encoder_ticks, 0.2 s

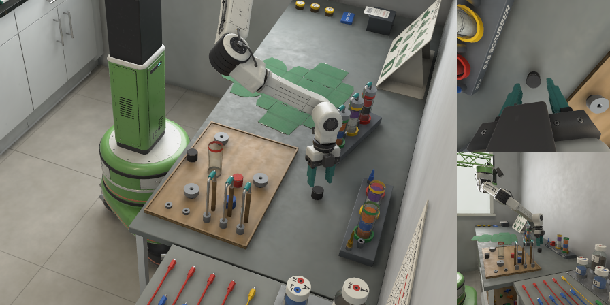R joints 80 78 -121 99 63 -60 80, 748 -324 876, 9 -10 -99, -74 -67 0, 52. Torso joints 550. Base. Camera 932 -1696 2121, -26 71 -65, 92 38 6
2955,2936,667,3177,2761,1360,2955,52,550,0,0,2048

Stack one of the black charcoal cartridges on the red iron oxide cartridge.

2930,2927,696,3121,2859,1334,2936,52,550,0,0,2048
